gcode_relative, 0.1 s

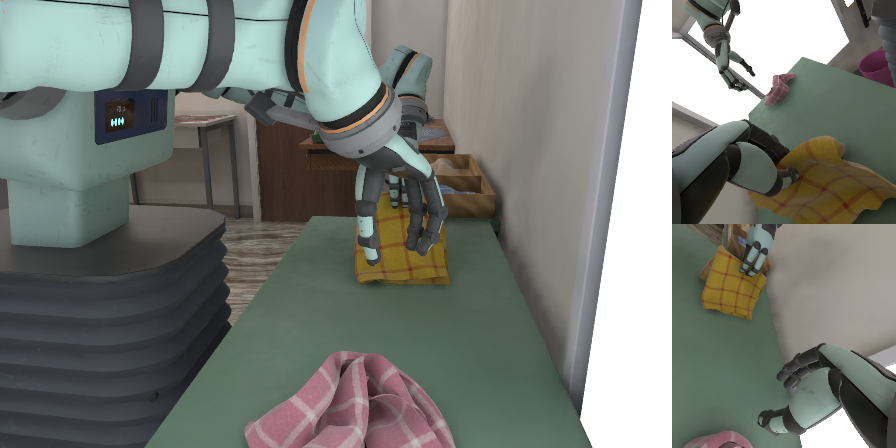R 474 -226 142, -1 0 -100, 70 71 -1, 39, tips 13 14 105, 18 65 105, 4 65 105. L 466 69 111, 0 0 -100, -9 100 0, 1, tips 13 -35 103, 18 -48 105, 3 -48 104. Base. Camera 489 -668 297, -15 95 -29, 99 15 -1

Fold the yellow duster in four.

T2 G91 G1 X2.0 Y3.5 Z7.6 A0.0 B0.2 C3.8 S0.0
